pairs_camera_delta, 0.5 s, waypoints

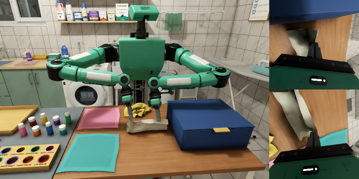R -20 152 883, 18 98 3, -6 4 -100, 1. L 138 169 902, 15 99 3, -24 6 -97, 2. Base. Camera 1391, 0 -92 -39

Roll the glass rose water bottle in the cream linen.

R: position x=-3 y=-6 z=+45 rotation rx=-8.8 ry=+3.6 rz=+0.0 grip=+2 | L: position x=-2 y=-8 z=+31 rotation rx=-8.0 ry=+7.5 rz=-1.2 grip=+1 | base forward=+0 left=+0 turn_left=+0.0
